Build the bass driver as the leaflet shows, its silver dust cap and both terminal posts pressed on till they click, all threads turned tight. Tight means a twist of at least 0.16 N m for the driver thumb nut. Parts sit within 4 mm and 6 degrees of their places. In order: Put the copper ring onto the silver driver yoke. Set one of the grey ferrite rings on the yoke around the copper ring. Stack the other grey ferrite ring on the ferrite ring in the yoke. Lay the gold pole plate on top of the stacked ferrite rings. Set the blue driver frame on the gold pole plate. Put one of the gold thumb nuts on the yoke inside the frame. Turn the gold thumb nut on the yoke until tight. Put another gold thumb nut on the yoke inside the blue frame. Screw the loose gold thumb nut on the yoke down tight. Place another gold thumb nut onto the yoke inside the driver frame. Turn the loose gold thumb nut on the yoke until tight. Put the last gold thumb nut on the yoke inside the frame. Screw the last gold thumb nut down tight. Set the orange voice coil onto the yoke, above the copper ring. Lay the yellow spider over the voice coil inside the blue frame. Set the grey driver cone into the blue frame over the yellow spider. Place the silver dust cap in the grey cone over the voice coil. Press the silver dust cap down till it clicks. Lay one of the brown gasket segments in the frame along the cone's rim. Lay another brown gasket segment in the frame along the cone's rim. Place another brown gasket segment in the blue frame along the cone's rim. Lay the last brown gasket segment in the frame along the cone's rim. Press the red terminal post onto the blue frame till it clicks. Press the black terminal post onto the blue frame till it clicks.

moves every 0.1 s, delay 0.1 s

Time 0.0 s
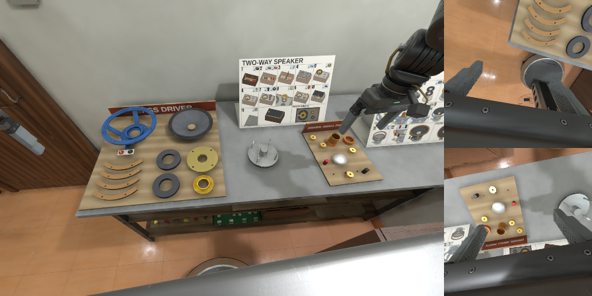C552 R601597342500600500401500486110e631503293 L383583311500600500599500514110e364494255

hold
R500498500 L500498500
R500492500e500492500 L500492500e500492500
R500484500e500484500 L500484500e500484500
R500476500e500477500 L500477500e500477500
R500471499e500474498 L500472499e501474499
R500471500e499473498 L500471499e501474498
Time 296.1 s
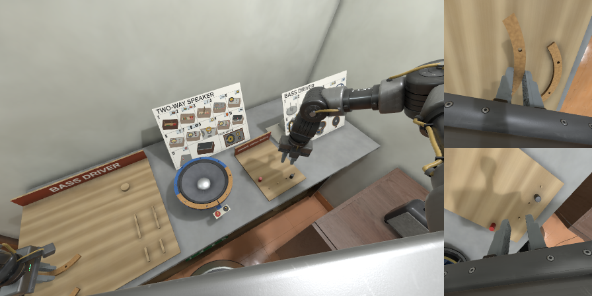C552 R569660356500600500596500474026e609555329 L369672263500600500528500404016e340559227

L543480540500530500500e506506554
L543480539500530500500e509504558
L544481537500530500500e514504561
L545481538500530500500e519501565
L545484539500531500500
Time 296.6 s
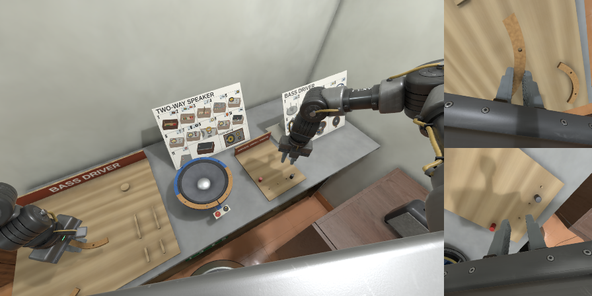C552 R569660356500600500596500474026e610555329 L390662281500600500478500402016e344562251

L545486539500531500500
L545488540500531500500
L545490539500531500500
L546492539500531500500
L546494540500531500500e541496551
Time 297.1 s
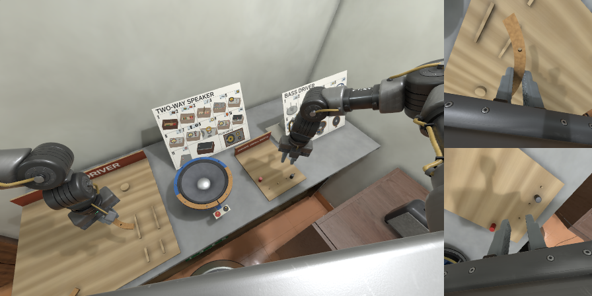C552 R569660356500600500596500474026e610554328 L412656300500600500432500427016e358562281

L546496540500531500500e544496547
L546499540500531500500e544496542
L547500540500532499500
L546501540500532500500
L545502539501531500500
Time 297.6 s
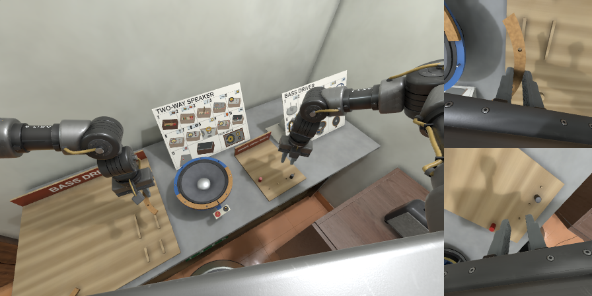C552 R569660356500600500596500474026e609555328 L434655319500600499404500471016e379560303

L543502538501530500500
L540502535500528499500
L532501528500522499500
L522501520501516500500
L511501510501509500500
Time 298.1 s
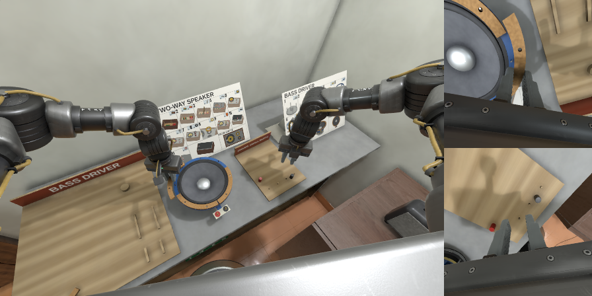C552 R568660356500600500596500474026e609555328 L453656335500600499401500515016e401560315

hold
hold
hold
hold
hold
hold
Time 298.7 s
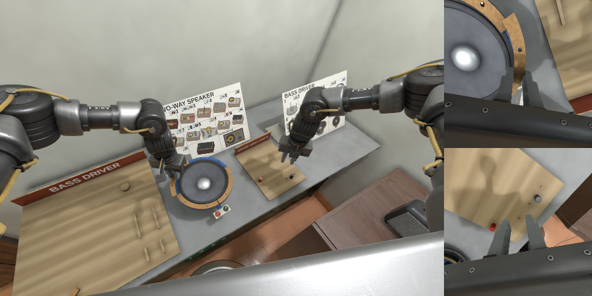C552 R569660356500600500596500474026e610555328 L455656337500600500402500521016e405560317

L499499499
hold
hold
hold
L501501505
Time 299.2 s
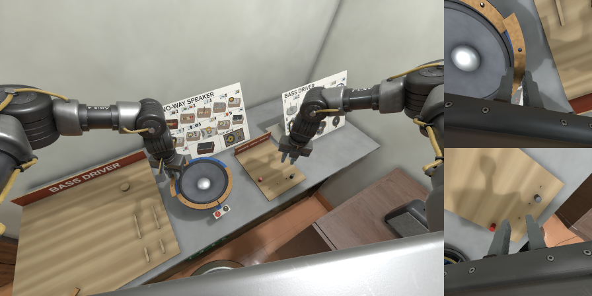C552 R569660356500600500596500474026e610555328 L455656337500600500402500521016e404560317

L502503510
L503503512500499500500
L503503510
L502503506
L501504502
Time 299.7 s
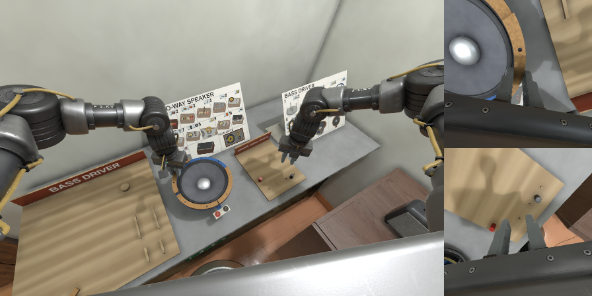C552 R569660356500600500596500474026e609555328 L456657341500600500402500520016e407561317

L500505500
L500505500
L500505500
L500505500
L500506500
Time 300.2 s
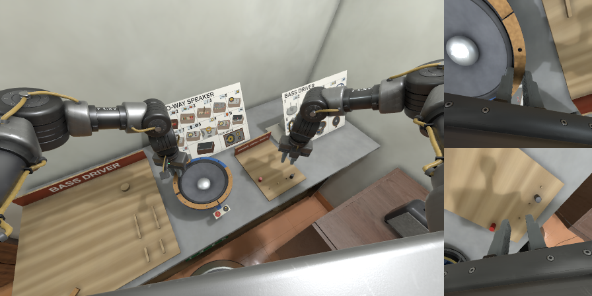C552 R569660356500600500596500474026e610555328 L456660341500600500402500520016e408562317

L500506500
hold
L499502499
hold
hold
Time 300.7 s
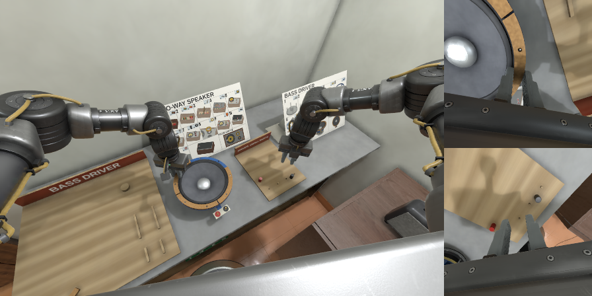C552 R569660356500600500596500474026e609555328 L456662341500600500402500520016e408564317

L500500500
L500500500500500500510
hold
hold
hold
L499495499
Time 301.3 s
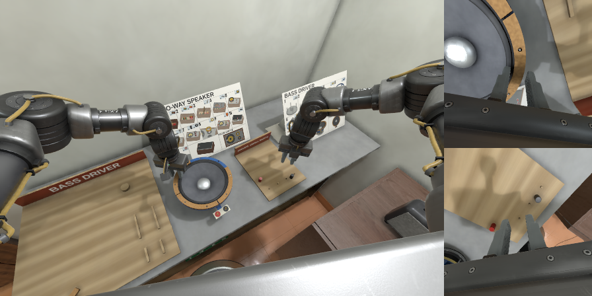C552 R569660356500600500596500474026e609555328 L456662341500600500402500520026e408564317

L497486496500501500500
L490483487500503500500
L479489473500507500500e471488491
L468498461500509500500e463494486
L463504455500511500500e457498481
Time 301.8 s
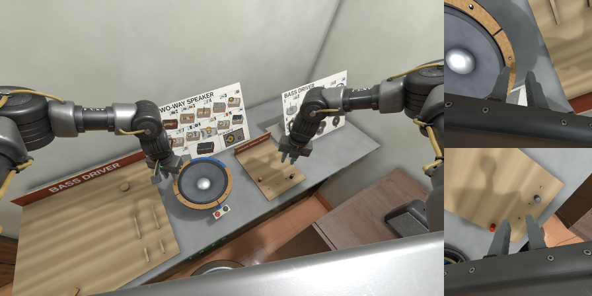C552 R568660356500600500596500474026e609555328 L450657334500600500403500525026e402560316

L462507454499511500500
L463508454499511500500
L463508453500511500500
L463508453500511500500
L462508452500511500500
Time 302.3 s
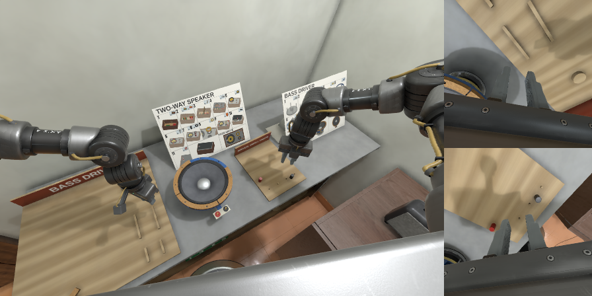C552 R569661356500600500596500474026e609555328 L432661312500600500410500543026e382561305

L462508453499511500500
L462508453499511500500
L463508454500511500500e463503458
L462507454500511500500
L462507453500511500500
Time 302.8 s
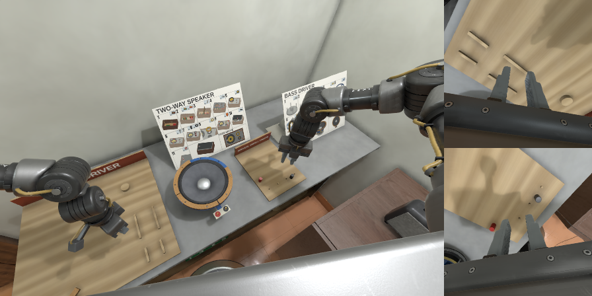C552 R569660356500600500596500474026e610555328 L414664290500600500419500559026e363564287

L462508453500511500500
L463508453500511500500
L462508452500512501500e471503425
L462508453500512501500
L462508453500511500500
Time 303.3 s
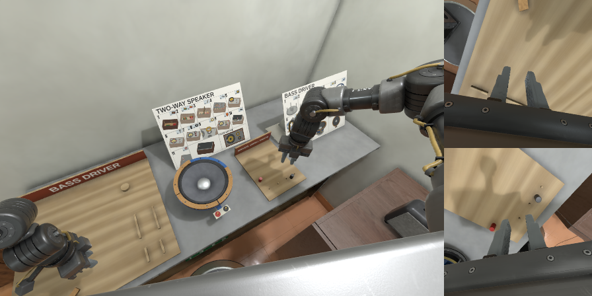C552 R569660356500600500596500474026e610554328 L396668268500600500432500573026e346565257

L463507454500511500500
L463507454500511500500
L463507453500512500500
L465509457500511500500
L470512463500510500500
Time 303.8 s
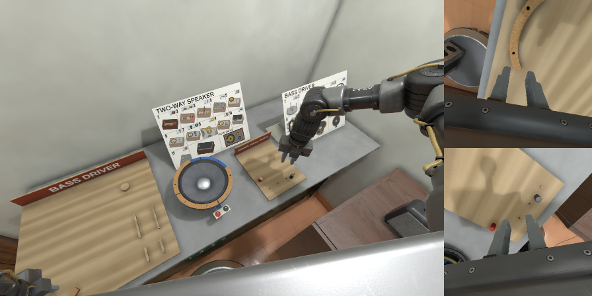C552 R569660356500600500596500474026e610554329 L378671246500600500446500584026e340559222

L478516474500507500500
L488519486
L496516495
L500509499
hold
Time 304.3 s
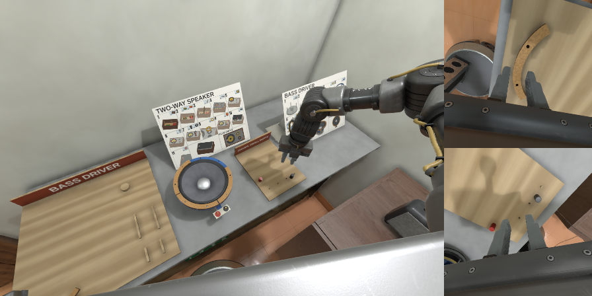C552 R569660356500600500596500474026e610554328 L370679237500600500453500588026e341556214

hold
hold
L500508501
L500516502
L501520502
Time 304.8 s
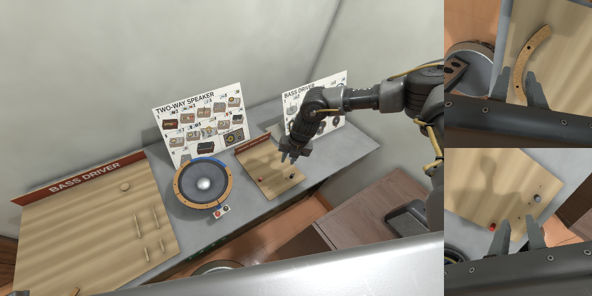C552 R569660356500600500596500474026e609554329 L370681237500600500452500588026e341557216

L500517501
L500511500
L500506499500500500487
hold
L500501500
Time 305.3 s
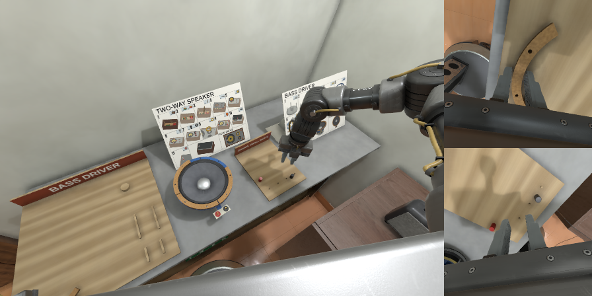C552 R569660356500600500596500474026e610554329 L370687237500600500453500588016e341562222

L500501500500500500494
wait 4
L501490501
L503479503500499500500
L510467511500494500500
L520464520500488500500
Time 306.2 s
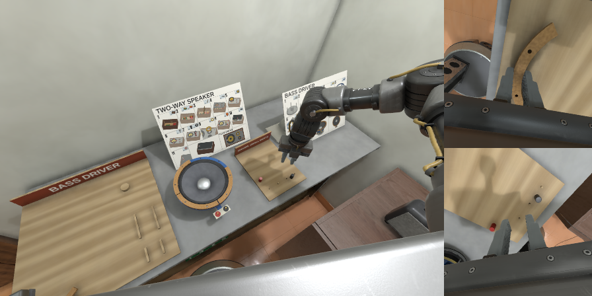C552 R569660356500600500596500474026e610554328 L371682237500600500452500588016e341560219

L528470530500483500500
L533479535500480500500
L535485539500479500500
L536487538500479500500
L536487538500478500500
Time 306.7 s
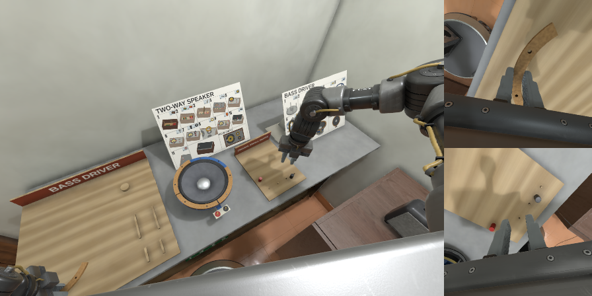C552 R569660356500600500596500474026e610554328 L385670252500600500428500570016e340561226

L536487537500478500500
L536486537500478500500
L536486537500478500500
L535487537500478500500
L536488537500478500500e530499570
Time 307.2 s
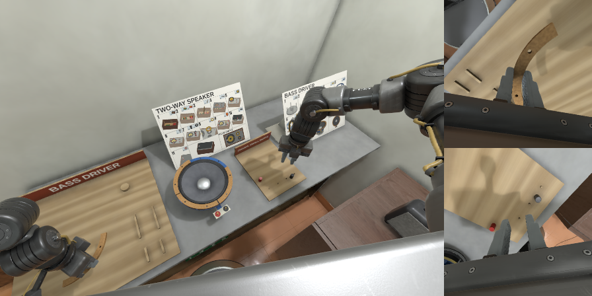C552 R569660356500600500596500474026e610554328 L402664270500600500408500540016e346568256

L535489537499478500500
L535489537499478500500
L536490537500478500500
L536491537500479500500
L536493537500479500500e538491543
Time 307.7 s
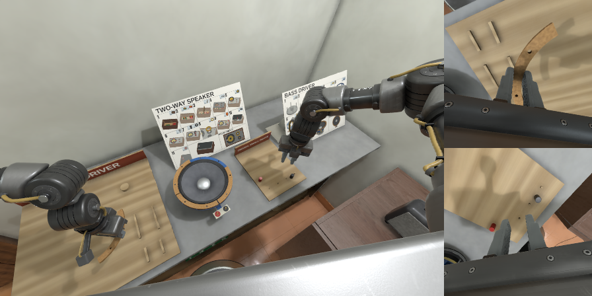C552 R569660356500600500596500474026e610554328 L419658288500600500400500505016e362566286

L535493537500478500500e537487539
L536494537501478500500e537489535
L535495537501478500500e536492530
L535496537500479500500
L535496536500479499500e538489525
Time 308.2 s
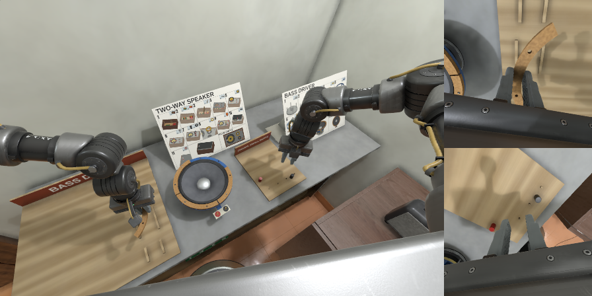C552 R569660356500600500596500474026e609554328 L437656306500600500405500469016e380562304

L535497536500479499500e538487523
L535498537501478500500e539491521
L535499537500478500500e537500517
L536500537500479500500e537503515
L535501537500479500500e537503513
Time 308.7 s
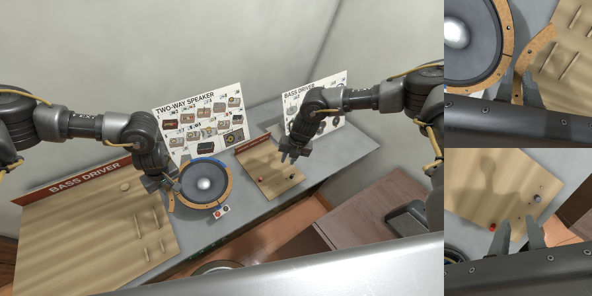C552 R569660356500600500596500474026e609555328 L454655323500600500422500438016e399559315

L535501537501479500500
L535501537501479500500
L535501537501479500500
L535502537501479500500
L535502536501479500500
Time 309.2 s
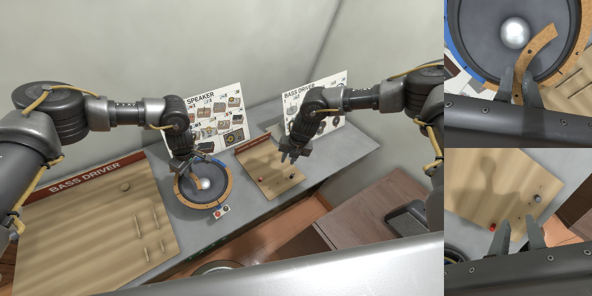C552 R569660356500600500596500474026e610554328 L471656341500600500448500415016e418561320

L534501535501479500500
L531500533500481499500
L525500526501485499500
L517501518501489500500
L508501509
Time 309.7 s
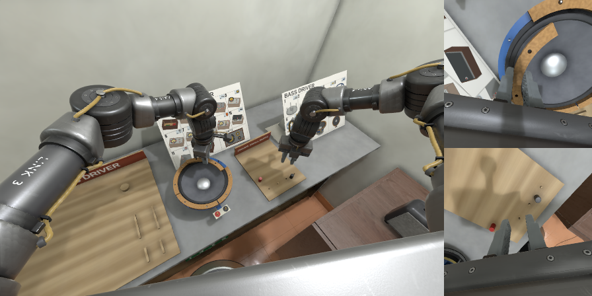C552 R568660356500600500596500474026e609554328 L486656356500600500476500403016e440564321

L502500504
hold
hold
hold
L501501505
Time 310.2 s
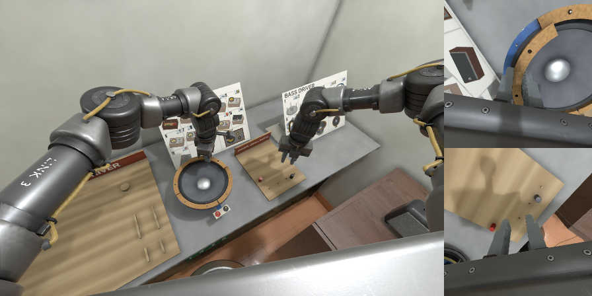C552 R569660356500600500596500474026e610555328 L487656358500600500479500402016e445564320

L501502509
L502503511
L502502510
L501503507
L500504503
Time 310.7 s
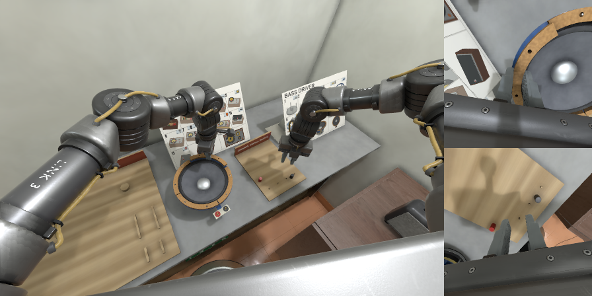C552 R569660356500600500596500474026e609555328 L488657362500600500479500402016e450565319

L499505500
L500505499
L500505499
L500505500
L500506500
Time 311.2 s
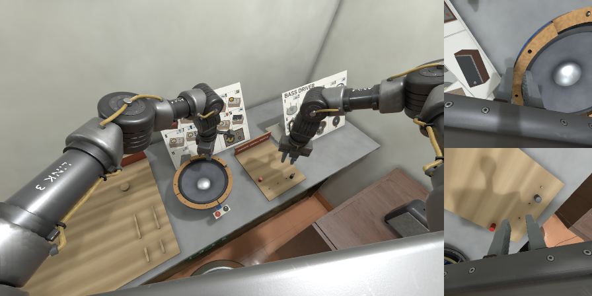C552 R569660356500600500596500474026e610555328 L488660362500600500479500402016e452567319

L500507500
hold
hold
hold
R491506497 L500500499500500499510
R482512494
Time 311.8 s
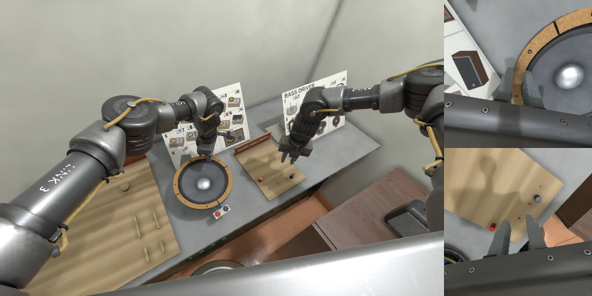C552 R569660356500600500596500474026e609555328 L488662362500600500479500402016e453568318

R469521490 L499500500
R460527488
R456531486
R458530487 L500498500
R467523490501500500500 L500490500
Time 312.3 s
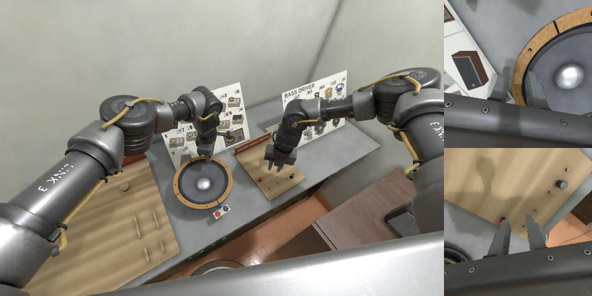C552 R554670352500600500596500474026e598563333 L488662362501600500479501402026e452568319

R476516492 L501482499
R488508496 L500477500
R495503498 L499480499
L490487499
L481496497
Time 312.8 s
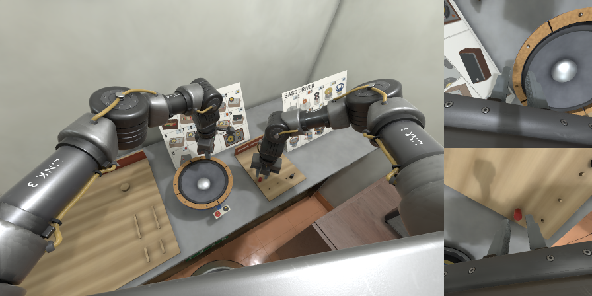C552 R544678349500600500596500473026e590570335 L488654362501600501479501402026e449564320

L465502496
L454504495e453496503
L446504494
L444504493
L443504492
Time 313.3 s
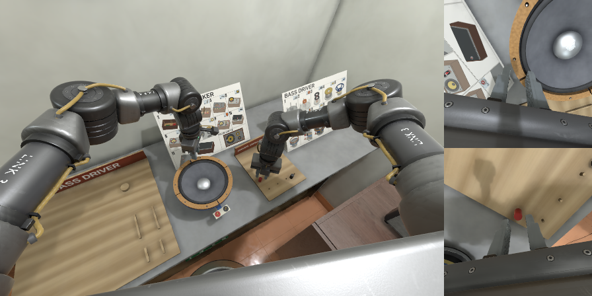C552 R544678348500600500596500474026e590570335 L471654361501600501479501402026e431562321

L444504493
L443504493499500501500
L443505493
L443504493
L442504493
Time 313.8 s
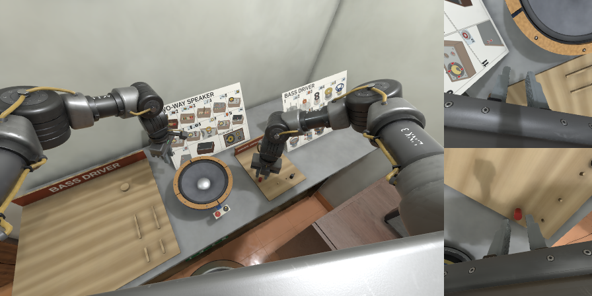C552 R544678348500600500596500474026e590570335 L444656357500600500479500402026e407562317

L444504493
L443504493e464496483
L444504493e466494481
L443504493
L446504493
